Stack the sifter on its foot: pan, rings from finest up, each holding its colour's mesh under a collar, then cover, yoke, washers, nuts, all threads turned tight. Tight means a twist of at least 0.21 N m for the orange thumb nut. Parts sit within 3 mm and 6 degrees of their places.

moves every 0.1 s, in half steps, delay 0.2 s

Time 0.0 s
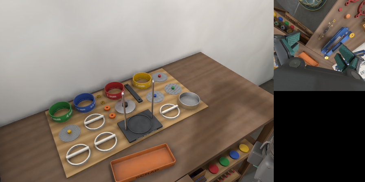C541 R565618301500600501439501421112e626539401

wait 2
R500502507500502500500
R500502517503504501500
R498502530503506501500
R498502540503508501500e521486517
R500504553504512502500e529482521
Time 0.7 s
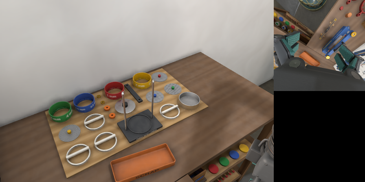C541 R565618303500600502437502422112e627538402

R502504564507514503500e536480524
R501506574507516503500e541480528
R505506583507518503500e546478532
R508504594507522503500e553476536
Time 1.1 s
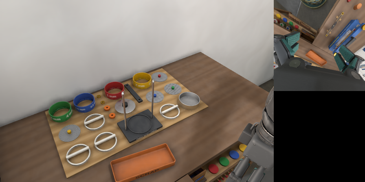C541 R565620315499600505430503428112e633535407

R512504600507524503500e559474537
R518504606507524503500e565474539
R524504611507526503500e570474540
R529504615507528503500e575478539
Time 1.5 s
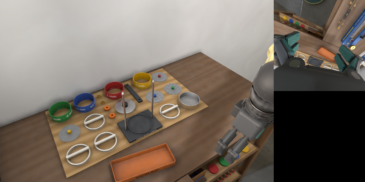C541 R567621336498600510419504441112e644531415

R536504618506528501500e579478538
R543504618506530501500e583480538
R549504616504530502500e588482537
R554506613504530502500e592486537
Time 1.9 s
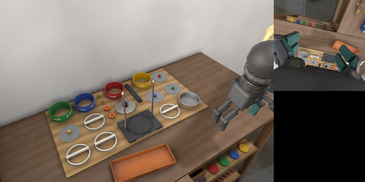C541 R574622361499599513409505459112e661526424

R559508610502532503500e593490534
R565510603501532502500e594494533
R569512596501530502500e594498528
R571514587499528503500e594502526
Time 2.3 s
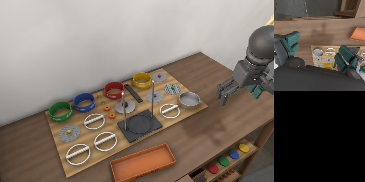C541 R587624386500599515402503482112e681523433

R572516579498528501500e593506524
R574518571496528501500e589508522
R571520563496526501500e586512520
R567522553496524501500e579514517
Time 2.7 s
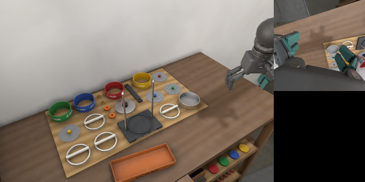C541 R603628404501599513400501503112e702524439

R563522544496524501500e575518515
R560524535494522502500e571520512
R555522528494520502500e564520510
R551522521494516502500e558518507
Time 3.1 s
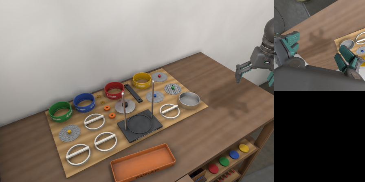C541 R617632415501600508402499522112e721528443

R544520516496514501500
R538518513496514501500
R533516509496512501500
R526514507496508501500e528512503
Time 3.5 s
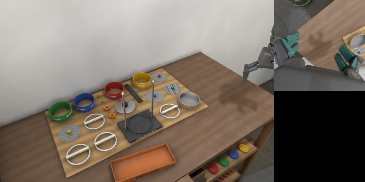C541 R628637420500600504406499534112e734532445

R519510504497506499500
R513506501497506499500
R507504500
hold
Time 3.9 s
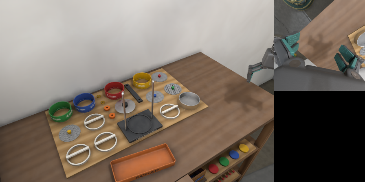C541 R633640421500600501408500540112e741536446

hold
hold
hold
hold
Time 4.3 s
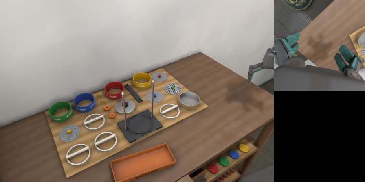C541 R634640422500600500409500541112e743537446

B506500503
B518500508
B531500514
B543501520
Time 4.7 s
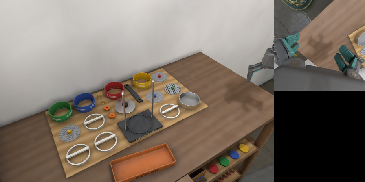C541 R632640422499600500408499540112e741537447

B552501524
R496502498 B558501525
B561501527
B560502527
